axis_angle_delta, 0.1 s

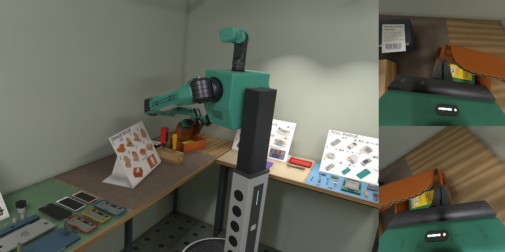R 585 -268 160, 69 -2 -73, -8 -100 -5, 2. L 582 -67 159, 69 2 -72, 7 -100 4, 2. Base. Camera -1085 1370 801, 71 -65 -26, -66 -75 7

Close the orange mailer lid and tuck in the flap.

right position: -1.8 0.0 -2.6; rotation: -0.02 -1.00 -0.04 12.6; gripper: 0.0
left position: -1.9 -0.2 -2.8; rotation: -0.01 -1.00 0.00 12.1; gripper: 0.0
base: 0.0 0.0 0.0
